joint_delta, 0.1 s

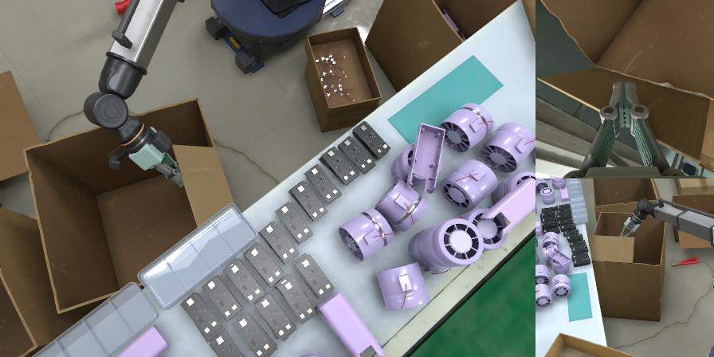R joints -28 77 189 152 46 -72 -135, 699 522 578, -18 68 -71, -55 -67 -50, 0. Torso joints 425. Camera 738 816 1485, -21 -18 -96, -78 63 5

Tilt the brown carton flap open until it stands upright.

R481514486486498504524500
